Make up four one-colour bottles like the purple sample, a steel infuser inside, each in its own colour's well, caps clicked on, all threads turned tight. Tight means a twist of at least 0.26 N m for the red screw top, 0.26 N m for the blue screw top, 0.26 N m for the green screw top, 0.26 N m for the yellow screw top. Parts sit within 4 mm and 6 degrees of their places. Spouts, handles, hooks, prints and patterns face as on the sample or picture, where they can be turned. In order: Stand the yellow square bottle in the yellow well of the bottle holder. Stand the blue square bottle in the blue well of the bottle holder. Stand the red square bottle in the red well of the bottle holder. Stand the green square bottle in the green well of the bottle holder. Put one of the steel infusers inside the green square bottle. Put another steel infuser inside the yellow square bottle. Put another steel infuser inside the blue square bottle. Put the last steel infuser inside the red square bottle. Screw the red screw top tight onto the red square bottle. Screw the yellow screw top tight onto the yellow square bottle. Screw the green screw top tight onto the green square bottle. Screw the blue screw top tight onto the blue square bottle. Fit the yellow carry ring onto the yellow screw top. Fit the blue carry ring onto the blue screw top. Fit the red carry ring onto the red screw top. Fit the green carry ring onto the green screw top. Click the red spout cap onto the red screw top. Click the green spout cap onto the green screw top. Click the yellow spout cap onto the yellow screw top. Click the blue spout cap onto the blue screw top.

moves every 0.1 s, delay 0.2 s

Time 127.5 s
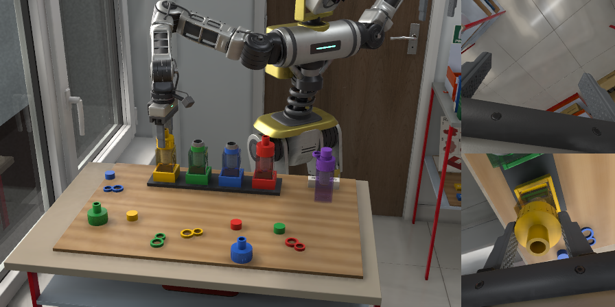C525 R450677655500600500464500407050e447599723 L657600723500600500587500549110e654567791

R499501500500558501500e503491496
R499501500500558501500
R499501500500558501500
R499501500500558501500
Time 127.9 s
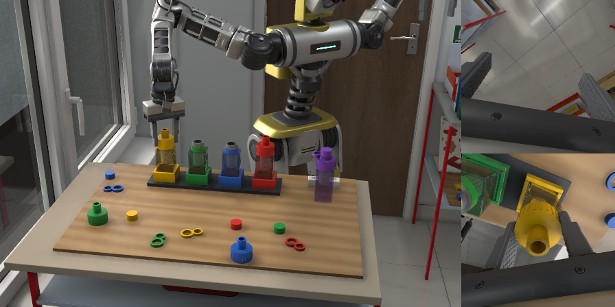C525 R450678655500600500406500467050e449595721 L657600723500600500587500549110e654567791

R499501500500558501500e504489494
R499501500500558501500
R499501500500558501500
R500501500500558501500e506487491
